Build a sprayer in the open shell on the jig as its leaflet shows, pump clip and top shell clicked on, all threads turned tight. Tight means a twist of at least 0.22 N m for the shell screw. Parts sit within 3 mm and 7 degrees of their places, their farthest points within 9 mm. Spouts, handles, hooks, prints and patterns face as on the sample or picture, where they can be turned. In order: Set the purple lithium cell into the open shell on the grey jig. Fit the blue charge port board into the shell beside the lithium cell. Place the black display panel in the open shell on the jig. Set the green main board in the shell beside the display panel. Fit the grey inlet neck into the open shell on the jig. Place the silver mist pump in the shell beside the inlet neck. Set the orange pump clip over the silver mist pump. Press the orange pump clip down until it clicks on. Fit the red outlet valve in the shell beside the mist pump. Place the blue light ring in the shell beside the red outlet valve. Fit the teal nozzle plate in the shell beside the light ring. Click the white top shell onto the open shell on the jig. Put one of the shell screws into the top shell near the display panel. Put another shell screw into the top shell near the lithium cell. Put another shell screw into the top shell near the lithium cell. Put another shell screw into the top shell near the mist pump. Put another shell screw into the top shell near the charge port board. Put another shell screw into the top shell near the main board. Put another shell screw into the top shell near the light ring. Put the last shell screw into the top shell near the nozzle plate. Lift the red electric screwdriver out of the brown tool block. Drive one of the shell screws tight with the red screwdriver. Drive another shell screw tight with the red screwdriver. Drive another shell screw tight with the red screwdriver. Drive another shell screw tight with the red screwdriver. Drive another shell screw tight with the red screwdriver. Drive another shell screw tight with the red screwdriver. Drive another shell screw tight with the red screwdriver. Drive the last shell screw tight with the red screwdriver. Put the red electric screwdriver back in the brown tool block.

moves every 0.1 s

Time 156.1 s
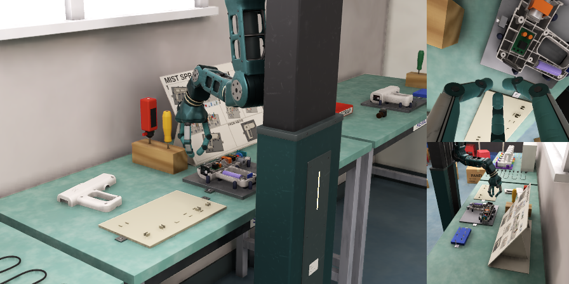C518 R486641670505600493572492431022t500480652i516509652m483510653e528577605

R450505485499475502500t500484500i515509500m485509500
R449506484499464503500t500483500i516509500m484509500
R453506484498454504500t500483500i516509500m484509500
R459504486498448505500t500483500i516509500m484509500
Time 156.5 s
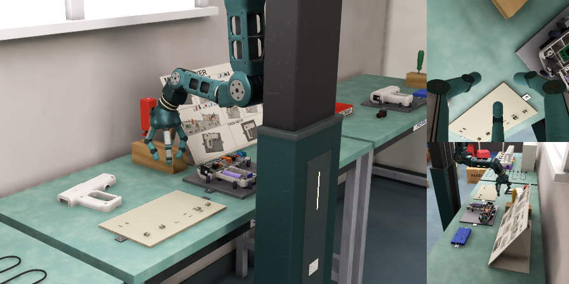C518 R467643664506600494596493472065t500458653i535520652m465520653e526579615

R464503489497446505500t500483500i516509500m484509500
R468503491497446505500t500487500i513507500m487507500
R471503492497446505500
R473503492496446503500
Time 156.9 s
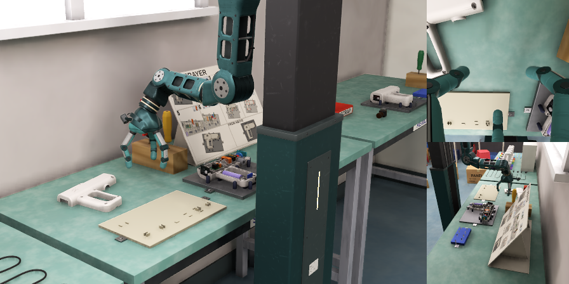C518 R454645659505600494588498547101t500441653i551529653m449529653e515580626

R475502493496446502500
R476501493495447501500
R477502493495447501500
R478502494495447501500
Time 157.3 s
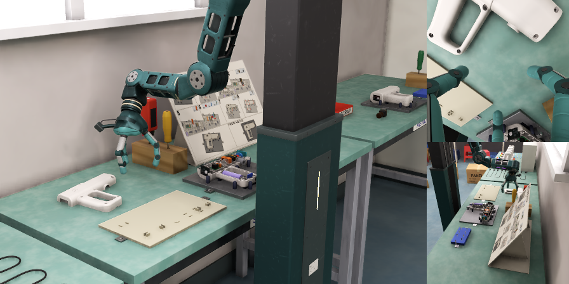C518 R444646656508599493532504595103t500440653i552530652m448530653e497576638

R479502494494447501500
R481502494494447502500
R481502494494447503500
R483502494495447504500
